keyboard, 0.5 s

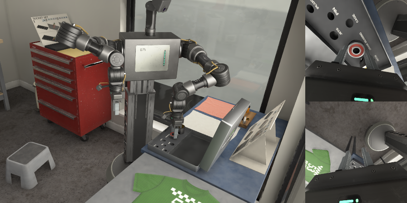R -150 683 1205, 0 100 0, -29 0 96, 34. L 186 867 1293, 0 100 0, -15 0 99, 51. Base. Camera 916, 3 45 89, 100 -7 0

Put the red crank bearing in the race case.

L> f12 x10
